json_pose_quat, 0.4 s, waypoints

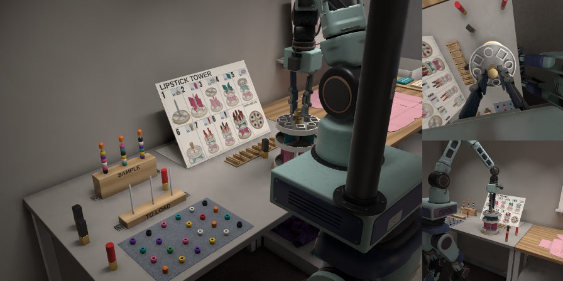R 344 -245 955, -1 0 -100, -100 -4 1, 28. Base. Camera -368 711 1408, 69 -58 -43, -65 -76 -3
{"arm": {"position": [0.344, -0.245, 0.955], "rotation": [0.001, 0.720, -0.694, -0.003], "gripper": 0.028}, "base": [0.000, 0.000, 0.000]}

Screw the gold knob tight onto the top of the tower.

{"arm": {"position": [0.344, -0.244, 0.953], "rotation": [0.006, 0.404, -0.915, -0.003], "gripper": 0.000}}
